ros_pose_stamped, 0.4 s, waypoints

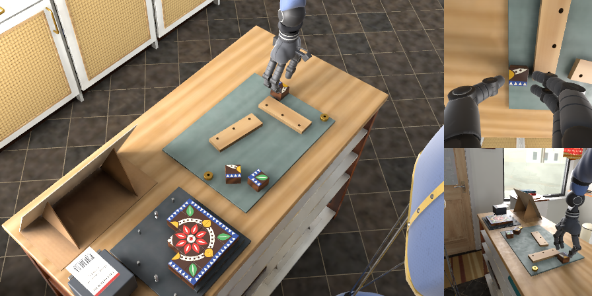R 557 -544 76, 0 0 -100, 41 91 0, 53, tips 0 -38 177, 15 37 178, -15 37 178. Base. Camera 396 609 1189, 18 -58 -79, -95 -31 1
pose: {position: {x: 0.5570, y: -0.5444, z: 0.0765}, orientation: {x: 0.212, y: 0.977, z: 0.000, w: 0.002}}
gripper: {position: 0.0531}
thumb: {thumb_x: 0.0000, thumb_y: -0.0384, thumb_z: 0.1767}
index: {index_x: 0.0152, index_y: 0.0371, index_z: 0.1785}
middle: {middle_x: -0.0152, middle_y: 0.0374, middle_z: 0.1783}
base: {forward: 0.0000, left: 0.0000, turn_left: 0.000}

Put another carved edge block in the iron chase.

pose: {position: {x: 0.5584, y: -0.5434, z: 0.0507}, orientation: {x: 0.205, y: 0.979, z: 0.003, w: 0.003}}
index: {index_x: 0.0152, index_y: 0.0366, index_z: 0.1784}
middle: {middle_x: -0.0152, middle_y: 0.0362, middle_z: 0.1782}
